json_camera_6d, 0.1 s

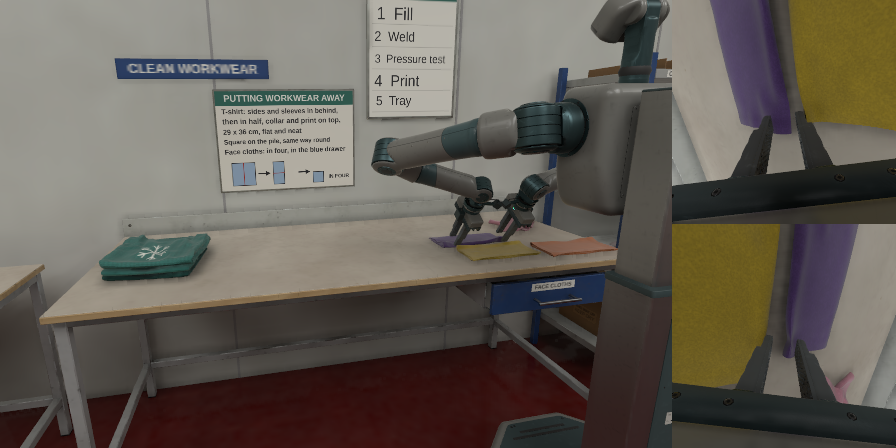R 647 40 1593, -11 64 76, -18 -76 62, 33. L 454 53 1554, -10 64 76, 17 76 -62, 33. Base. Camera 1285, -2 -97 -24
{"right": {"position": [0.647, 0.040, 1.593], "rotation": [-0.978, 0.066, -0.198, -0.178, -0.763, 0.621], "gripper": 0.033}, "left": {"position": [0.454, 0.053, 1.554], "rotation": [0.979, -0.067, 0.191, 0.174, 0.762, -0.624], "gripper": 0.033}, "base": [0.000, 0.000, 0.000]}

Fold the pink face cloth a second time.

{"right": {"position": [0.646, 0.022, 1.589], "rotation": [-0.978, 0.065, -0.198, -0.193, -0.645, 0.739], "gripper": 0.037}, "left": {"position": [0.453, 0.035, 1.550], "rotation": [0.979, -0.068, 0.191, 0.189, 0.639, -0.745], "gripper": 0.036}, "base": [0.000, 0.000, 0.000]}
